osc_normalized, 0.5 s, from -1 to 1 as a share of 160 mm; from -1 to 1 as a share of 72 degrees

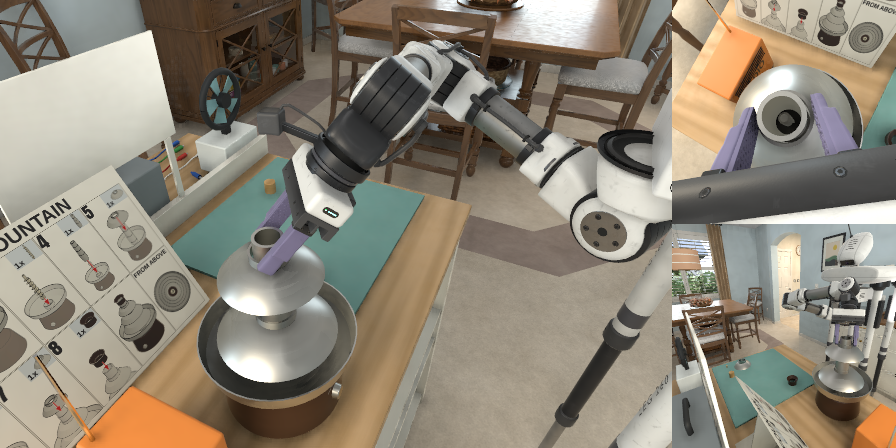R 620 333 298, 47 41 -78, 65 -76 0, 50. Base. Camera 351 648 654, 38 -69 -62, -87 -49 0

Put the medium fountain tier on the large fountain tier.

[-0.002, -0.001, -0.030, 0.000, 0.000, 0.000, 0.34, 0.000, 0.000, 0.000]
